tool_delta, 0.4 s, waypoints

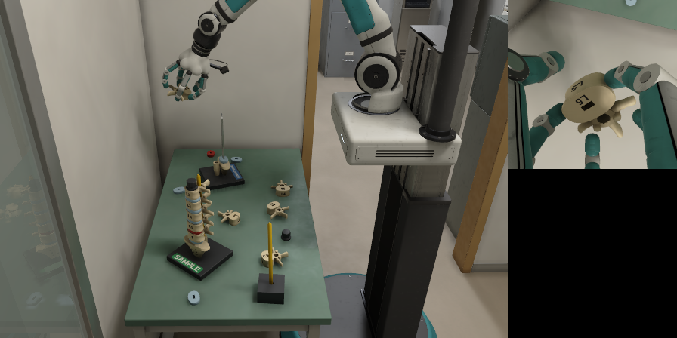R -233 559 1449, -44 89 15, -65 -20 -73, 92, tips 0 -55 147, 32 -11 148, 32 44 147, -32 44 147, -32 -11 148. Base. Camera 1679, 0 51 86, 100 0 0

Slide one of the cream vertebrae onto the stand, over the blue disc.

R512420461521526538501t500499500i482502493m500500500r500500500l518501493 B500500500
